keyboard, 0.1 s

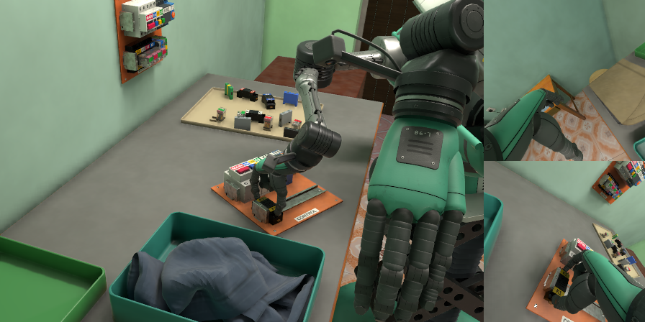R 81 585 831, 0 100 0, -63 0 78, 34, tips 15 14 125, 15 81 125, 6 44 67, -10 41 60, -21 40 54. L 143 301 339, 1 100 -1, 34 1 94, 96, tips 15 12 123, 21 -106 124, 4 -106 125, -13 -107 122, -28 -104 102. Base. Camera 628, 2 50 86, 100 -4 0

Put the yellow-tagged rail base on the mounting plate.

R> r1 x6
